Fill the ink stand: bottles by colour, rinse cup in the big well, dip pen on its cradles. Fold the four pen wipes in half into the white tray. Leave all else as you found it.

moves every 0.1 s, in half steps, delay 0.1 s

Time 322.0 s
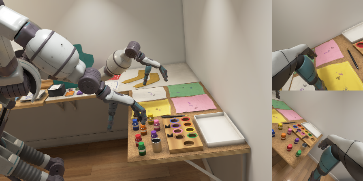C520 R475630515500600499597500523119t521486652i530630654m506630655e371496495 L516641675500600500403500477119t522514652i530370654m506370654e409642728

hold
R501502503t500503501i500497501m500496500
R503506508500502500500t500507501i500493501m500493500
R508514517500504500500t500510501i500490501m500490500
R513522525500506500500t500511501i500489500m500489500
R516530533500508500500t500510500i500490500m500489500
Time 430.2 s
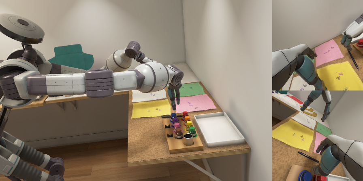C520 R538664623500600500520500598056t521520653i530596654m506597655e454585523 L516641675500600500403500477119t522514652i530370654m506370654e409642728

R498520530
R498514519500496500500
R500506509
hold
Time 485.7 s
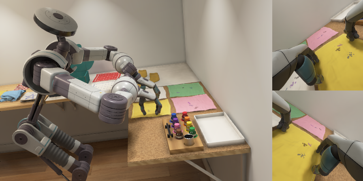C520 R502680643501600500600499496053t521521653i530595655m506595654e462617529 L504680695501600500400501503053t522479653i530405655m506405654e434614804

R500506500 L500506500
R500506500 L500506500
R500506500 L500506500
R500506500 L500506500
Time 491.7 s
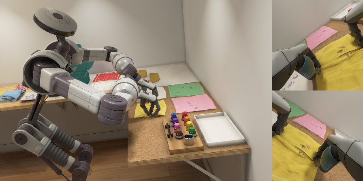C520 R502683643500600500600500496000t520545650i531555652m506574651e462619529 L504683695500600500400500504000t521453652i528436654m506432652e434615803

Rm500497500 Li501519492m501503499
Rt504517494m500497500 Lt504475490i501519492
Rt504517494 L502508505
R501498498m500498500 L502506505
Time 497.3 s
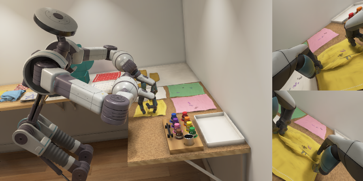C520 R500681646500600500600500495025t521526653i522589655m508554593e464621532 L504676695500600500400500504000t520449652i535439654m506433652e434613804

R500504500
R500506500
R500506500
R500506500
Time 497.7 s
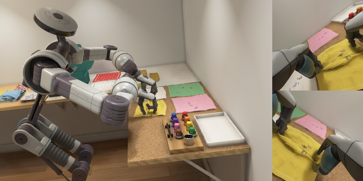C520 R501682646500600500600500494025t521526653i522589655m508554593e464621532 L504676695500600500400500504000t520449652i535439654m506433652e434613804

R500506500
R500506500
R500506500
R500506500
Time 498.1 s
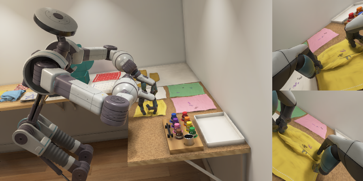C520 R501683646500600500600500494025t521526653i522589655m508554593e464622532 L504676695500600500400500504000t520449652i535439654m506433652e434613804

R500506500500500500500
Rt500501500
hold
Ri499500500
Rt501501500
Rt500504500i500497500
Rt501505500i501495500
hold
Rt501505500i501494500
Rt500505500
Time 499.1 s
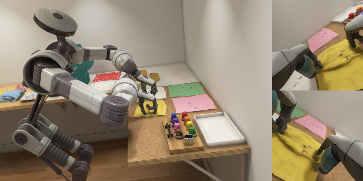C520 R501683646500600500600500494021t521529653i522588655m508554593e464622532 L504676695500600500400500504000t520449652i535439654m506433652e434613804

Ri501494500
Rt500504500i501493500
Rt500504500i501492500
R497506501499500502500t500504500i501491499
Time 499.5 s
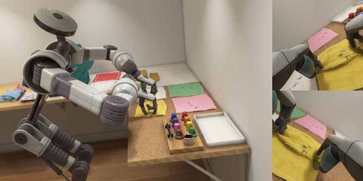C520 R501683646501600500600499494016t522534653i523587656m508554593e463622532 L504676695500600500400500504000t520449652i535439654m506433652e434613804

R496506500t500504500i501489499
Rt499504500i501488499
Rt499504500
Rt500504500i502488499
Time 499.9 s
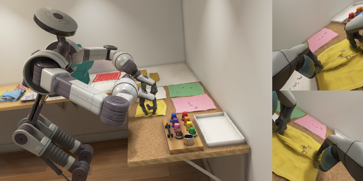C520 R501683646501600500600499494010t522538653i523583656m508554593e464622532 L504676695500600500400500504000t520449652i535439654m506433652e434613804

Rt500505500i502488499
Rt500505500i502487499
R496506500t500505500i502486498
Rt500505500i502484497
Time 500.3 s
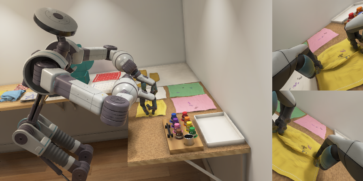C520 R501682646501600500600499494002t521544654i523578657m508554593e464622532 L504676695500600500400500504000t520449652i535439654m506433652e434613804

Rt500505500i502486497
Rt500506499
R500504500t500502499i500496499
Rt500505498i501492498m500500499
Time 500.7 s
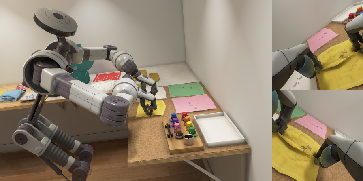C520 R501683646501600500600499494000t521547654i525568656m508554593e464622532 L504676695500600500400500504000t520449652i535439654m506433652e434613804

Rt501509497i502489496m500500496
R500506500t501511497i502487496
Rm500500496
Rm500500496
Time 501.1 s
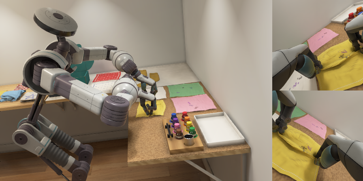C520 R501683646500600500600500494000t521547653i525568656m508554590e464622532 L504676695500600500400500504000t520449652i535439654m506433652e434613804

Rm500500496
R498504499i502487496m500500496
Rt501512497m500500496
R498506499m500500496
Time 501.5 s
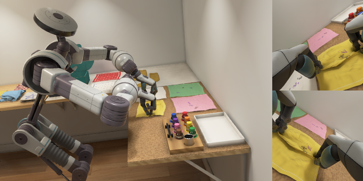C520 R501683646500600500600500494000t521547654i525567656m508554585e464622532 L504676695500600500400500504000t520449652i535439654m506433652e434613804

Rm500500496
Rm500500497
Rm500501497
hold
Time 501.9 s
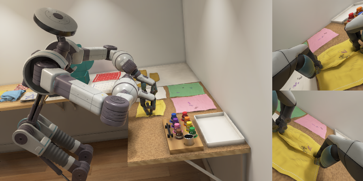C520 R501683646500600500600500494000t521547654i525567656m508554581e464622532 L504676695500600500400500504000t520449652i535439654m506433652e434613804

Rm500502499
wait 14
R500504500
hold
R498506499
hold
hold
R500502500t502514496i503484495 Lt504479492i494516493
R500498500t502519493i504479492m500499500 L500498500t504481493i494515494m500503499
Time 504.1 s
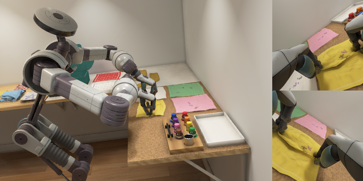C520 R501683646500600500600500494000t521547654i525567656m508556579e464622532 L504676695500600500400500504000t520449652i535439655m506433652e434613804

R500494500i504478492 Lt504483494i494514494
R498488499t502520493 L500496500t504483494
R498484499 L500496500t505484494i498514494
R500480500 L500496500t506485495i500514495
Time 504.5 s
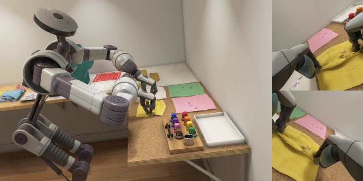C520 R500681646500600500600500494000t523547654i529566656m508555579e464622532 L504675695500600500400500504000t516450652i529438654m505432653e434613804

R500476500 L500496500m501503499
R500472500 L500494500i500513495
R500470500e506480501 L500488500t506486495i498512495
R500468500 L500482500
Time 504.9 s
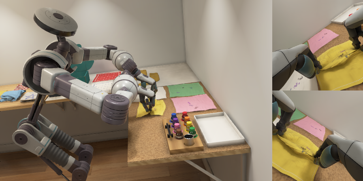C520 R500676646500600500600500494000t523547654i530566656m508555579e464620532 L504674695500600500400500504000t518450652i532439654m506432653e434612804

R500466500t501520493 L500474500
R500464500 L500468500
R500462500 L500464500
R500462500 L500462500
